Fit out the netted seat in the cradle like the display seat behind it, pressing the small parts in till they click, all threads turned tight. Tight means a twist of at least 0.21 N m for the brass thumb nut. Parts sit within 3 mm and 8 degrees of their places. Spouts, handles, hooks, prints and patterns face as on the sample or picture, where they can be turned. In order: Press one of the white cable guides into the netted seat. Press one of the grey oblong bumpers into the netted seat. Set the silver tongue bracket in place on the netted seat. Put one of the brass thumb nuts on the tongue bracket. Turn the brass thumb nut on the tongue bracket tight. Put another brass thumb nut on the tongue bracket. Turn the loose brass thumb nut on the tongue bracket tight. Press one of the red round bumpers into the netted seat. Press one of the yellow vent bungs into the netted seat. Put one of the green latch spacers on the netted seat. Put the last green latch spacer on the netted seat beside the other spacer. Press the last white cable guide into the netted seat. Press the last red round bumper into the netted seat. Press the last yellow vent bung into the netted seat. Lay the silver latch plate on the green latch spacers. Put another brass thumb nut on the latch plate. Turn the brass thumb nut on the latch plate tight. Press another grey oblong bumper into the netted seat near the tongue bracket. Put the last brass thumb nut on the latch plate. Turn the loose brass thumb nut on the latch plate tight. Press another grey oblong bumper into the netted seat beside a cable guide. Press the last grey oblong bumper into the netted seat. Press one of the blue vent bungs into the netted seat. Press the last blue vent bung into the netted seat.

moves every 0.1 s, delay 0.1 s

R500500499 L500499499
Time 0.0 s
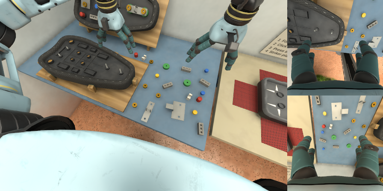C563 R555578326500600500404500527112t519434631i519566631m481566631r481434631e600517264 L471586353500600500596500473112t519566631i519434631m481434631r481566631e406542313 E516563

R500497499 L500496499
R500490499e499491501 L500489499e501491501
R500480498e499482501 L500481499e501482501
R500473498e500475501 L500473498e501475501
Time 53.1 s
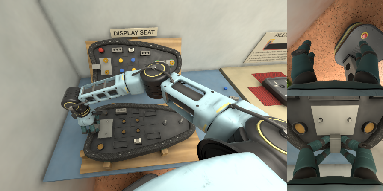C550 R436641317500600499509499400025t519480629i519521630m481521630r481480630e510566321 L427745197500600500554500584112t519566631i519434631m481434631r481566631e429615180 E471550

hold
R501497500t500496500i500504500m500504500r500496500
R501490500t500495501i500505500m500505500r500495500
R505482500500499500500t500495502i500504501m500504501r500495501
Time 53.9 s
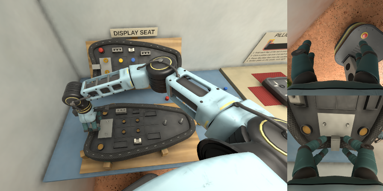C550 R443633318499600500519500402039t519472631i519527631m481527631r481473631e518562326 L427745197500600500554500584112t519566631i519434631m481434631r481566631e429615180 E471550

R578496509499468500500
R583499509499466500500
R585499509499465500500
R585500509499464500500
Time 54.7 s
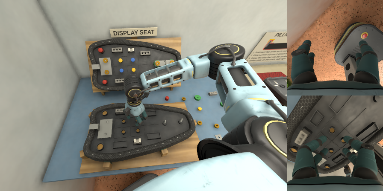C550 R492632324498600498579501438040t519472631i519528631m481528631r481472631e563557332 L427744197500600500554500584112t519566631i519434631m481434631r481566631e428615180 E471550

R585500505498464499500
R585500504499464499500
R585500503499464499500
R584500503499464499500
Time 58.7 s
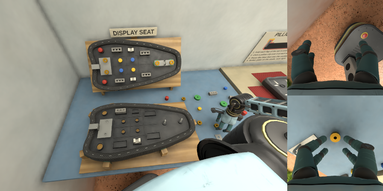C550 R613664328507600496541500591040t519472631i519528631m481528631r481472631e616558274 L427744197500600500554500584112t519566631i519434631m481434631r481566631e428615180 E471550

R500508499t500504499i500495499m500494499r500506499
Rt500517494i500474491m500474491r500526491
Rt500505500i500496500m500496500r500505500
Rt500499502i500502502m500499502r500502502
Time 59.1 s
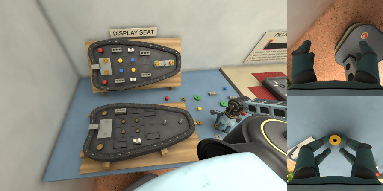C550 R613667328507600497541500591022t519481629i519518629m481512627r481488627e615558276 L427744197500600500554500584112t519566631i519434631m481434631r481566631e428615180 E471550

Rt500506499i500490497m500495499r500505499
Rt500522490i500465482m500470483r500530483
Rt500536478i500451461m500454462r500545461
R499499500t500534479i500453463m500464469r500536468
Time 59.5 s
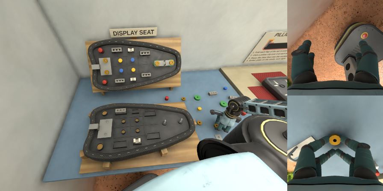C550 R613667328507600497541500591019t519482630i519517630m481506626r481495626e615558276 L427744197500600500554500584112t519566631i519434631m481434631r481566631e428615180 E471550

Rt499531482i500455467m500468474r500532474
Rt499529484i500457470m500470477r500530477
Rt500528486i500458472m500471479r500529479
Rt500527486i500459473m500472480r500528479
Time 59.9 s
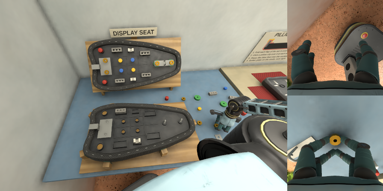C550 R613667328507600497541500591019t518483629i519518630m481505626r481496626e615558276 L427744197500600500554500584112t519566631i519434631m481434631r481566631e428615180 E471550

Rt500526487i500460474m500473481r500527480
Rt500525488i500461476m500474482r500525482
R499495500t500523490i500463478m500476484r500524484
R499488500i500464479m500477485r500523485
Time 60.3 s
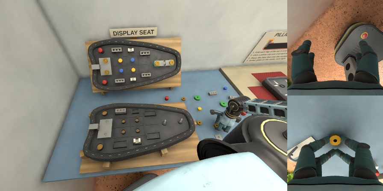C550 R613666328507600497541500591019t518483629i519518630m481505626r481495626e615557276 L427744197500600500554500584112t519566631i519434631m481434631r481566631e428615180 E471550

R494476500500499500500t500522490
R485464499500497500500i500465480m500478486r500522485
R468457499499494500500t500521491i500466481m500479487r500521486e503492480
R450456500500490499500i500467482r500520487e500492487
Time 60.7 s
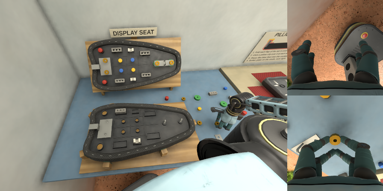C550 R608657328507600497538500593019t518482630i519518630m481505626r481495626e616555271 L426744197500600500554500584112t519566631i519434631m481434631r481566631e428615180 E471550

R435459501500486499500m500480487e499496498
R427461501500484500500t500520491e499498506
R424462501499483500500m500480488r500520488e499501515
R423462501500483500500e498504524
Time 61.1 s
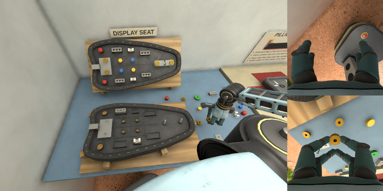C550 R587644329508600498522500597019t518482629i519518630m481505626r481495627e616554271 L427744197500600500554500584112t519566631i519434631m481434631r481566631e428615180 E471550

R422464501500483500500
R421467499500483501500
R420473498499482501500t500520492i499468483
R418479496499482501500
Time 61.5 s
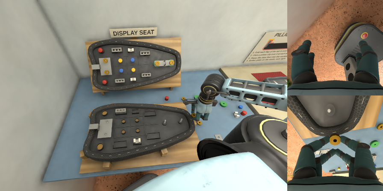C550 R562633329509600500503500600019t518482630i519518630m481506627r481495627e614555284 L427745197500600500554500584112t519566631i519434631m481434631r481566631e428615180 E471550

R417487494500483500500
R416493493500483500500t500519492i499469484m500482489r500518488
R415498491500483501500i499470484r500518489
R415500490500483501500t500518493i499470485m500483490r500517490e437506570
